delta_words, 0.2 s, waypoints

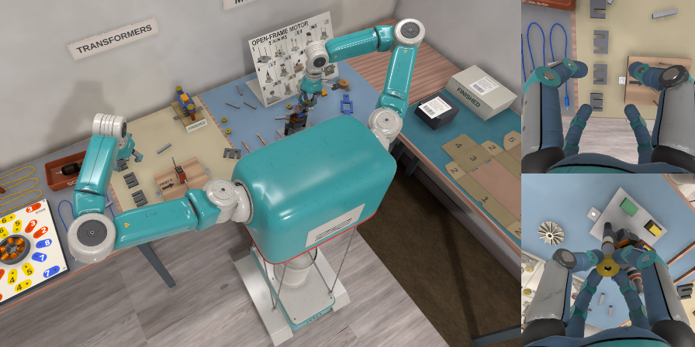R 192 976 955, -1 100 0, -92 -1 -38, 19, tips 0 -16 123, 15 0 123, 0 17 123, -17 0 123. L -417 898 638, -18 95 26, 23 -22 95, 60, tips 0 37 123, 37 0 123, 0 -37 123, -37 0 123. Base. Camera 1128, 1 84 54, 100 -1 0

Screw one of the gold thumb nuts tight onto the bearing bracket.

R up 1 tipaway 0 close 15t500504498i493501497m500493497r508501497 L right 0 close 1t500501501i500500500m500500500r500500500 B500500500
